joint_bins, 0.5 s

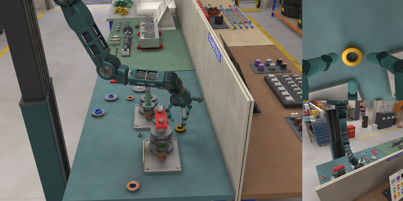R joints 19 17 70 34 -64 119, 509 -87 64, 0 -1 -100, -83 -55 0, 58, tips 0 -37 152, 32 19 152, -32 18 152. Torso joints 828. Base. Camera 201 -1336 914, 12 86 -50, 99 -16 -4

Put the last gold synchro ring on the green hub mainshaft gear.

129 134 94 138 151 111 100 128 128 128 128 128 128 128 128 128 128 128 128 128
